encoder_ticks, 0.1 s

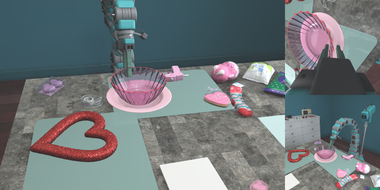R joints 37 -1 7 20 -18 26 83, 355 -355 828, 27 -30 -91, -79 47 -39, 26. Torso joints 199. Camera 1049 -1267 1393, -49 72 -50, 82 57 1
2469,2035,2128,2279,1841,2345,2995,26,199

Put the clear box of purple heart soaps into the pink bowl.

2468,2034,2128,2277,1842,2348,2994,26,199
